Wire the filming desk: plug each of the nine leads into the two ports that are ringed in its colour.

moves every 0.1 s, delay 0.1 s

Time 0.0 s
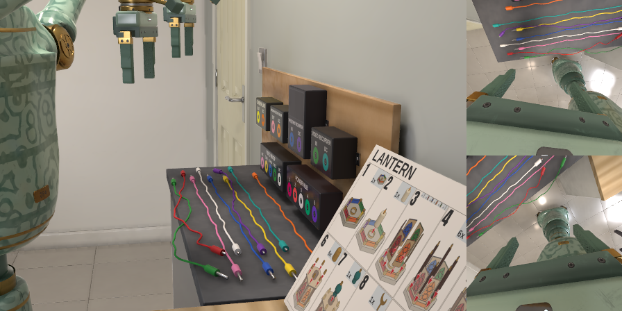C512 R454523535499600499482499402110e437471464 L468516624501600500482500402110e401460651

hold
R500501497500500499500 L505502505501501496500
R501504492 L515506514502503490500
R503507484499500497500 L526509524504507484500
R506511476499500495500 L536510531507511478500
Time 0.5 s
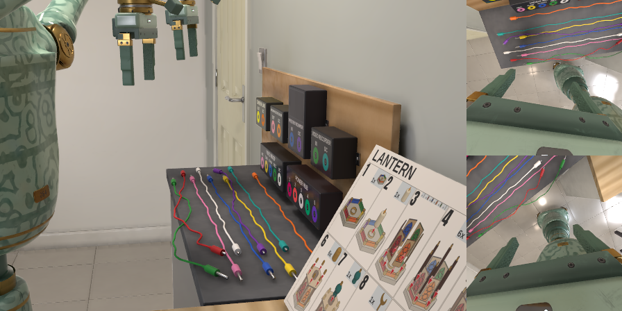C512 R454525533501600499482500402110e437472463 L473517627510599502479504402110e400463653

R508515468499500494500 L542509532510514474500
R508518461499500493500 L543505528511516473500
R509519458498500492500 L544500521514519473500
R509519457498500492500 L544496514516521472500
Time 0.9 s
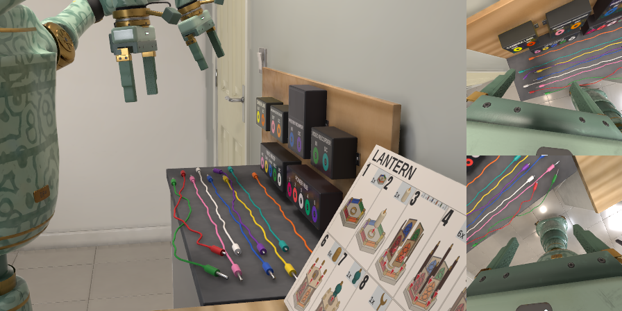C512 R458531518511599498482500402110e436474451 L490520640545589508464526410110e400483664

R509519457498500492500 L543492506519523472500
R509519457498500492500 L541487498520525472500
R510519457498500492500 L537483488522527472500
R510519457498500492500 L532481479523527473500
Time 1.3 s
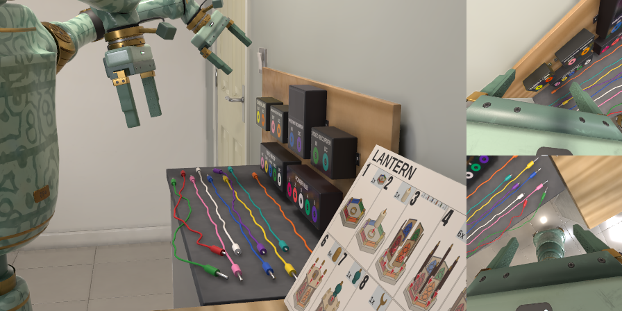C512 R462540500522597496482500402110e431477435 L508516642579561507456564437110e400496668

R509519458498500492500 L525480470524527473500
R509519458498500492500 L519479463524527474500
R509519458499501492500 L513479455525527474500
R509519458499501492500 L507480448525527473500
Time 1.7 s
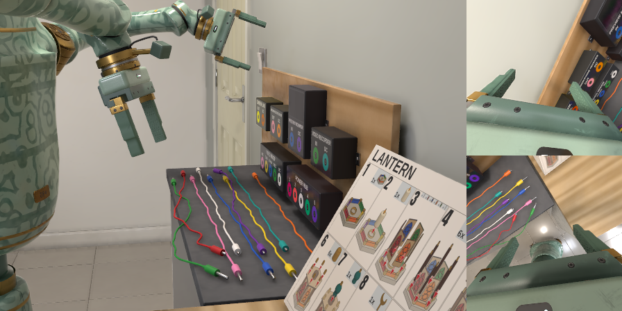C512 R467548483534594494483500402110e423483421 L518508629595529488469593480110e401499668

R509518461498500493500 L500482443525528473500
R507515467498500494500 L493484440525527474500
R505511476499500495500 L485488438526527473500
R503507484499500497500 L478492434527528472500
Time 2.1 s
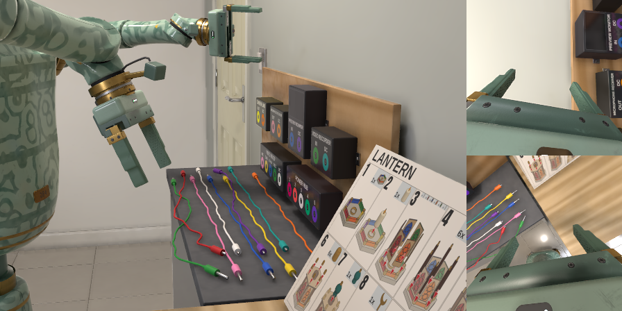C512 R470555467542590492482500402110e413489411 L517501605590502457508597522110e406504668

R502504491499500498500 L475496438525526473500
R501501496 L475500447522522476500
L481501464515515483500
R500499500 L490500484
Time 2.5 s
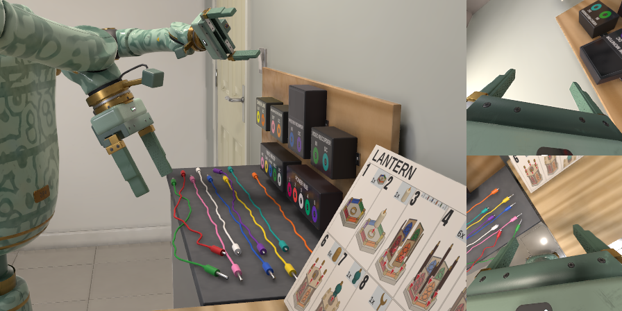C512 R471557464545589492482500402110e410491408 L507500581570493429551575543110e412509667

L497499497501502499500
L500500500500501500500
hold
L500499500
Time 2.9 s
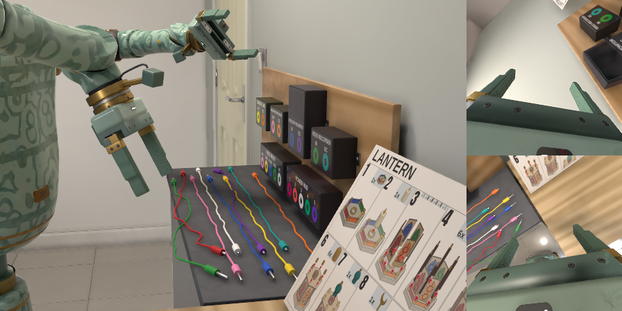C512 R471557464545589492482500402110e410491408 L506501579567493426556571543110e414510666

L494500493503503497500
L486503481508509491500
L474508465516516482500
L462516452523523473500
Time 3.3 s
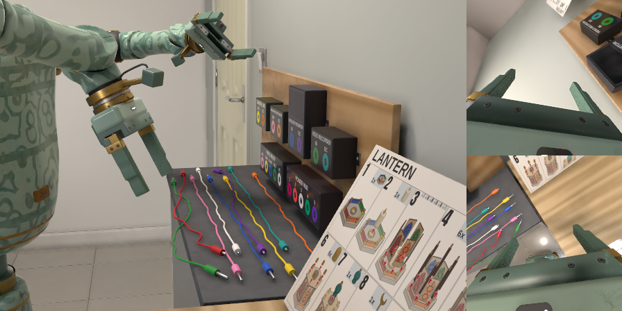C512 R471557464545589492482500402110e410491408 L502501573559493420565562543110e415511666

L455523449526527469500
L453529454527528468500
L453535462527528468500e522505489
L454541469528529467500
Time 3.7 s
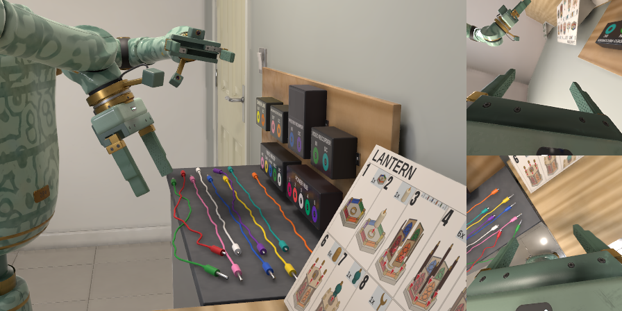C512 R471557464545589492482500402110e410491408 L484512553525508404596511526110e423516663

R499500500 L458544476528529466500
L464546484527528467500
L472547493527527468500
L479547501528528467500
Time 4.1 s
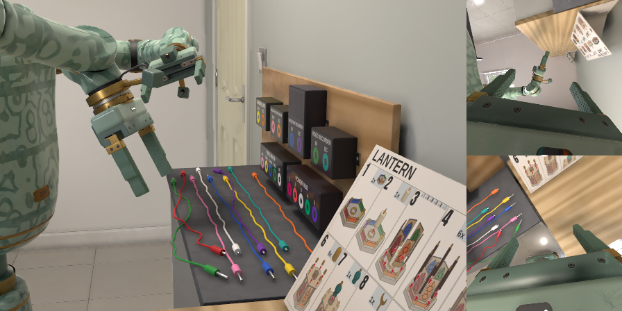C512 R471557464545589492482500402110e410491408 L467531544498541409590462481110e432517658

L487545507529527467500
L495542512529525468500e521490484
L504537517529524469500e520486485
L512531521529524468500
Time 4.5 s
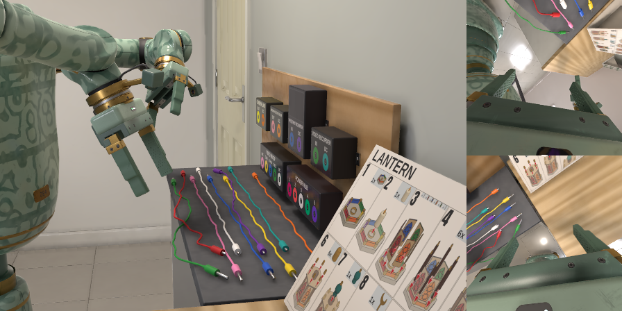C512 R471557464545589492482500402110e410491408 L463550548496576435550445433110e440516652

L520523524530523469500
L525515524530521469500
L527506522527518472500
L527499520524515474500
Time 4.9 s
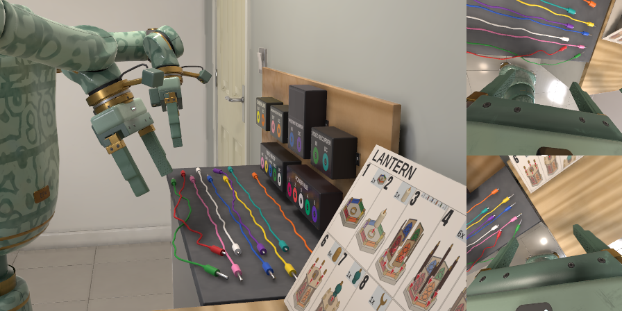C512 R471557464545589492482500402110e410492408 L472559557520593470502469405110e448509646

L523495516520511479500
L517494511514507485500
L511495506509504491500
L506497503505502495500
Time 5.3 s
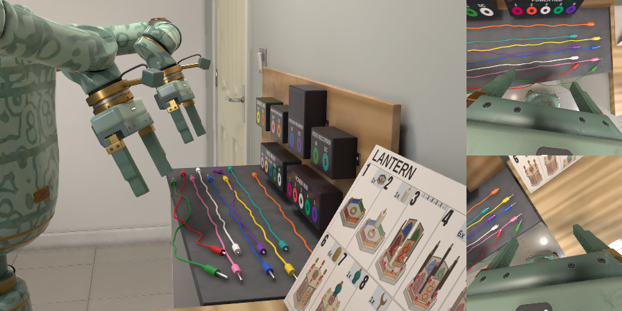C512 R471557464545589492482500402110e410492408 L481557563542590489483496402110e451503641

hold
L500499501
L499499500500500500500
hold
hold
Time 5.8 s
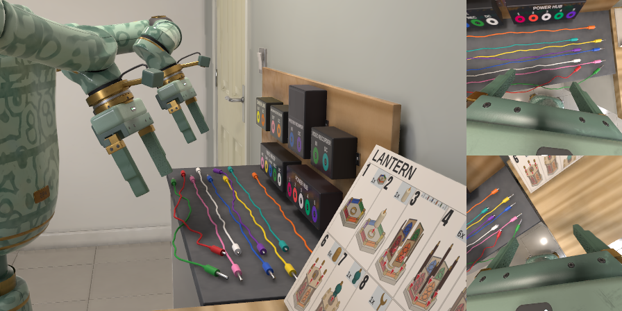C512 R471557464545589492482500402110e410492408 L482557564544589492482500402110e452501640

L500500500
B501501501
B504506509
B508515522
B514525537
